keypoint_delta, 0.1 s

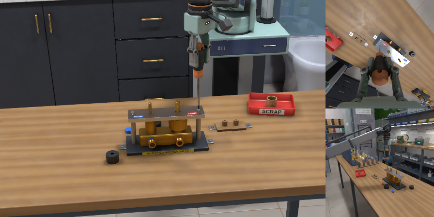R 89 528 1311, -1 100 0, -71 0 -70, 30. Base. Camera 798, -1 46 89, 100 2 0

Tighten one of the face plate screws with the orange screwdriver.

R499499500502499484500499517 B500500500
